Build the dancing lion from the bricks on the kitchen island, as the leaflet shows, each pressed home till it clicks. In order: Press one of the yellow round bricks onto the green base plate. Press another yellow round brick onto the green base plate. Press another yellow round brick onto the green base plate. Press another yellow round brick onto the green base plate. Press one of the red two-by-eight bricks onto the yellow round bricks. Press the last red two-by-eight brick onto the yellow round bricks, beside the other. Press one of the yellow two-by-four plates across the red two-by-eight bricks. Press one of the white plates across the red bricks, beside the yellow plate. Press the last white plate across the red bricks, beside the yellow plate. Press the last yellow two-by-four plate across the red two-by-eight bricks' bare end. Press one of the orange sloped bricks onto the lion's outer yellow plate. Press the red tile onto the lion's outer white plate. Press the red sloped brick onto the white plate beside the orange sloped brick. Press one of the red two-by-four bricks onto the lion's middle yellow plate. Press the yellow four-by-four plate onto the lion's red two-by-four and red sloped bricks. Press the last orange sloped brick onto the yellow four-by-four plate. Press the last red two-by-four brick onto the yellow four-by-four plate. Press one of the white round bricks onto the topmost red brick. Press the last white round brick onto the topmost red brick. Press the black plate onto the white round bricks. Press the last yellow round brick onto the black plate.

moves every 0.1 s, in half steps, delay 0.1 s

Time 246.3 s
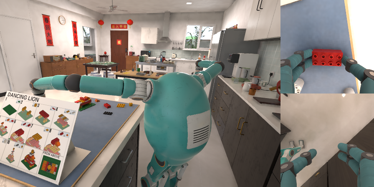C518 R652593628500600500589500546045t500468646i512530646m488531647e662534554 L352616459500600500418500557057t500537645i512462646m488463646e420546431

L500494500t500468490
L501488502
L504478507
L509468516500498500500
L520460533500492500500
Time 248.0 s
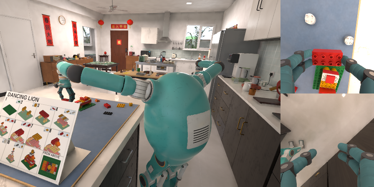C518 R652593628500600500589500546045t500468646i512530646m488531647e662534554 L375592493500600500406500535057t500537645i512463646m488463646e422534435

hold
hold
B500500499
B502496489
B507491472
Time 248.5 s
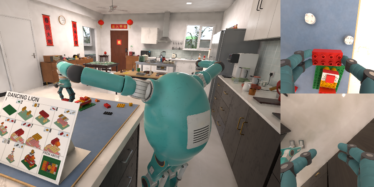C518 R653593627500600500589500546045t500468646i512530646m488531647e662534554 L375592494500600500406500535057t500537645i512463646m488463646e422534435

B511486457
B512484452
B510486459
B506492475
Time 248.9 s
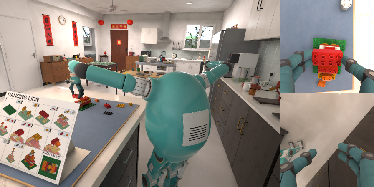C518 R675593621500600500594500534045t500468646i512530646m488531647e674534547 L383592523500600500412500547057t500537645i512463646m488463646e422534456

hold
hold
hold
hold
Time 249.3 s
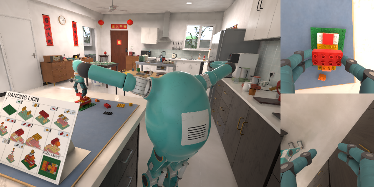C518 R680593618500600500595500532045t500468646i512530646m488531647e678534544 L385592528500600500413500549057t500537645i512463646m488463646e423534464

hold
hold
hold
L497506497
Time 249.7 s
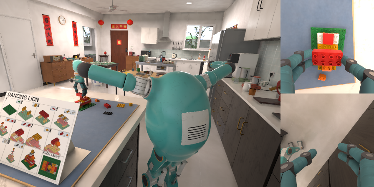C518 R680593619500600500595500532045t500468646i512530646m488531647e678534544 L385592529500600500413500549057t500537645i512463646m488463646e423534464

L497512497
L497520497
L497526497
L499530498
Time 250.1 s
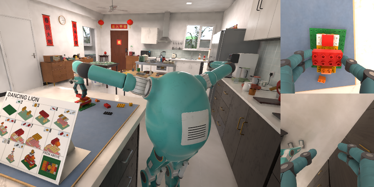C518 R680593619500600500595500532045t500468646i512530646m488531647e678534544 L384595528500600500413500549057t500537645i512463646m488463646e422535464

L500528500
L501520502
L501512502
L501506502
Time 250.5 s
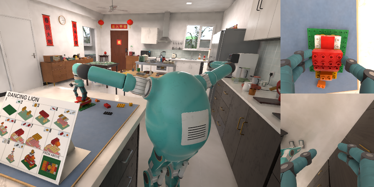C518 R680593619500600500595500532045t500468646i512530646m488531647e678534544 L384600528500600500413500549057t500537645i512463646m488463646e422537464

hold
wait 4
L500500503
hold
L501500502
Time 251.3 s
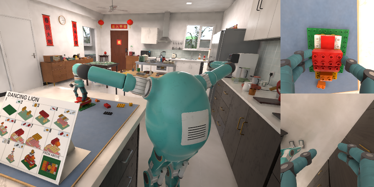C518 R680593619500600500595500532045t500468646i512530646m488531647e678534544 L384601528500600500413500549057t500537645i512463646m488463646e422537464

L501502502
L501508502500498500500
L500514500
L500518500
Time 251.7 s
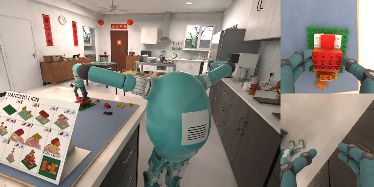C518 R680593619500600500595500532045t500468646i512530646m488531647e678534544 L385601529500600500413500549057t500537645i512463646m488463646e422537464

L500522500
L500530500
L500534500
L500532500
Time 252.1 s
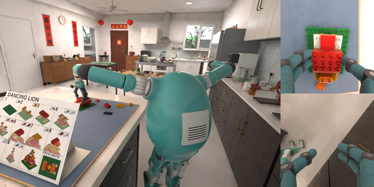C518 R680593618500600500595500532045t500468646i512530646m488531647e678534544 L385603529499600501413499548057t500537645i512463646m488463646e422538464

hold
L500526500
L498518501
L498510501
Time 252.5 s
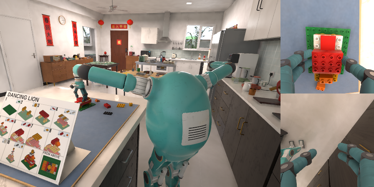C518 R680594618500600500595500532045t500468646i512530646m488531647e678534544 L385603529500600501413499548057t500537645i512463646m488463646e422538464

L500506500
L500506500
hold
L498506501
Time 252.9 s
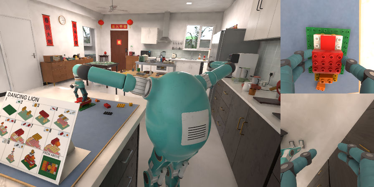C518 R680593619500600500595500532045t500468646i512530646m488531647e678534544 L385603529500600500413500549057t500537645i512463646m488463646e422538464

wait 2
L500504500t500483497i500513498m500513498
Lt500501500i500501500m500501500
L498502501t500501500i500499500m500499500
Lt500502500i500497500m500498500
L498500501t500503500i500497500m500497500
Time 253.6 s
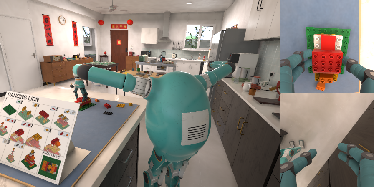C518 R680593619500600500595500532045t500468646i512530646m488531647e678534544 L385603529500600500413500549061t500539645i512461646m488462646e422538464

L500496500t500508500i500493500m500492500
L501484502t500508500i500493500m500492500
L506474500t500495500i500505500m500505500
L517470501500498500500t500494500i500505500m500505500
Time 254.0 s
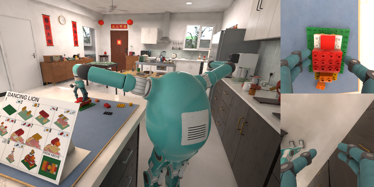C518 R680593619500600500595500532045t500468646i512530646m488531647e678534544 L385601529500600500413500548073t500546645i512455646m488455646e422537464

L531472505500496500500
L552482508500492500500t500495500i500505500m500505500
L572494509500488500500i500505500m500505500
L588506513500486500500t500497500i500502500m500502500
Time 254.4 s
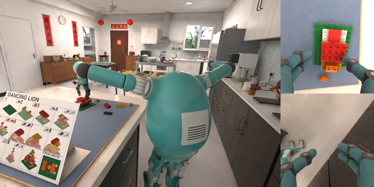C518 R680593619500600500595500532045t500468646i512530646m488531647e678534544 L392595530500600500411500546062t500539645i512461646m488460646e422535461

L598516515499484498500t500489498i500508499m500508499
L601520516499484498500t500497500i500503500m500503500
L602520514499484498500t500491499i500508499m500508499e501494504
L602518514499484498500t500505502i500498501m500498501e502492514
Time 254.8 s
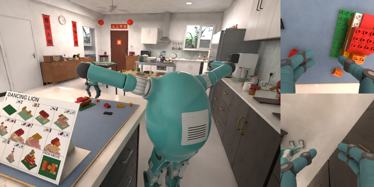C518 R680593619500600500595500532045t500468646i512530646m488531647e678534544 L412598533499600500406499535047t500531644i512467646m488467646e423534459

L602518517502482499500t500505501
L601518516502482499500
L602520514499484498500i500498500
L601518516499484498500
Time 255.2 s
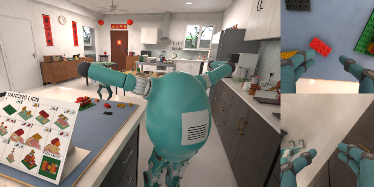C518 R680593619500600500595500532045t500468646i512530646m488531647e678534544 L435602536499600500403499523052t500535646i512466647m488466647e423533462

L598518515502484499500
L588516513502486499500
L573514511499488498500e507498544
L552510508499490498500
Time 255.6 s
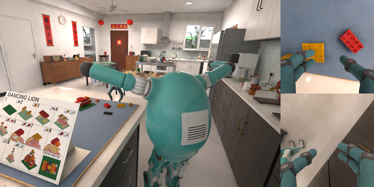C518 R680593619500600500595500532045t500468646i512530646m488531647e678534544 L456606539500600500401500512054t500536645i512465647m488465647e423534472

L532506504500494500500
L515504503
L504500502
hold
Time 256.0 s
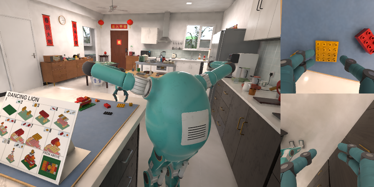C518 R680593619500600500595500532045t500468646i512530646m488531647e678534544 L464607540500600500400500507054t500536645i512465647m488465647e425534478

hold
L500506500
L500514500
L501524502
